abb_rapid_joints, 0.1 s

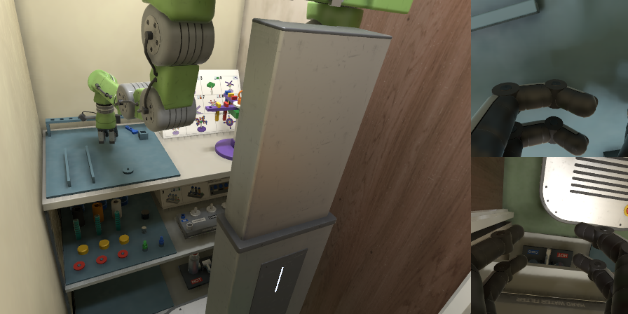R joints -4 -11 -12 84 155 87 58, 215 -185 610, -21 0 -98, -17 99 3, 50, tips 18 -33 147, 18 33 147, -18 33 147, -18 -33 147. L joints 11 12 53 24 146 107 -60, 576 295 863, 0 0 -100, 97 -25 0, 55, tips 19 92 136, 18 22 98, -18 21 97, -18 93 137. Torso joints 781. Base. Camera -535 404 1469, 74 -46 -49, -46 -88 13
T_ROB_R: MoveAbsJ [-3.9,-11.3,-11.5,84.5,155.1,87.5,58.2], vmax, fine, tool0;
T_ROB_R: g_MoveTo 49.9;
T_ROB_R: Set_thumb [18.1,-32.7,146.7];
T_ROB_R: Set_index [18.4,33.2,146.7];
T_ROB_R: Set_middle [-18.4,33.2,146.6];
T_ROB_R: Set_ring [-18.4,-33.0,146.8];
T_ROB_L: MoveAbsJ [11.1,11.6,52.6,24.1,146.0,107.1,-59.7], vmax, fine, tool0;
T_ROB_L: g_MoveTo 54.6;
T_ROB_L: Set_thumb [18.6,92.3,136.4];
T_ROB_L: Set_index [18.4,21.7,97.7];
T_ROB_L: Set_middle [-18.4,21.4,97.1];
T_ROB_L: Set_ring [-18.4,92.9,136.7];
Set_torso [780.7];
Set_base [0.0,0.0,0.0];

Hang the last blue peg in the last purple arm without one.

T_ROB_R: g_MoveTo 50.2;
T_ROB_R: Set_index [18.4,32.9,146.6];
T_ROB_R: Set_middle [-18.4,33.0,146.6];
T_ROB_R: Set_ring [-18.4,-33.9,146.5];
T_ROB_L: MoveAbsJ [11.1,11.4,52.9,24.2,145.8,107.3,-59.8], vmax, fine, tool0;
T_ROB_L: g_MoveTo 52.1;
T_ROB_L: Set_thumb [18.6,72.3,146.4];
T_ROB_L: Set_index [18.4,1.7,130.7];
T_ROB_L: Set_middle [-18.4,1.4,131.2];
T_ROB_L: Set_ring [-18.4,69.9,146.7];
Set_base [-0.1,0.1,0.0];
